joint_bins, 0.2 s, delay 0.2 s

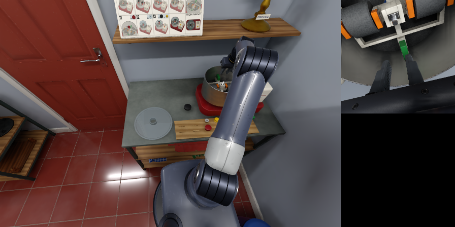R joints 27 57 45 10 62 -29, 678 -278 228, 32 0 -95, 2 100 1, 28. Torso joints 539. Base. Camera 13 145 773, 57 -6 -82, -11 -99 0

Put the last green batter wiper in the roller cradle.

138 118 137 128 135 119 65 128 128 128 128
